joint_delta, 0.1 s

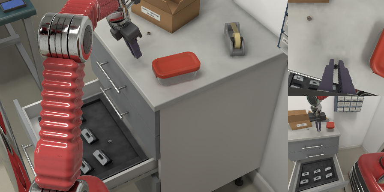R joints -58 29 87 -16 51 51, 425 538 471, 30 9 -95, 26 -97 -1, 11. Camera 25 -637 1506, 24 66 -71, 93 -37 -3

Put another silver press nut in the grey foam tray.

R498497503499500503489
